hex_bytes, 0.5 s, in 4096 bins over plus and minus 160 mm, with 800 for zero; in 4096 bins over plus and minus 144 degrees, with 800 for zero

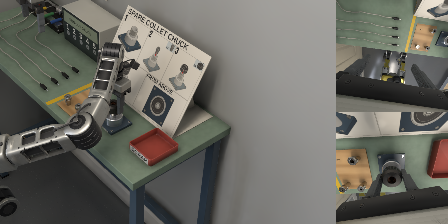R -125 1148 1440, 0 100 0, 79 0 -62, 49. L -405 955 1641, 0 100 0, 59 0 -81, 110. Base. Camera 1221, 3 63 78, 100 -5 0

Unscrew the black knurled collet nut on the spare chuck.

8008008008008007FA73A800800800800800800000800800800
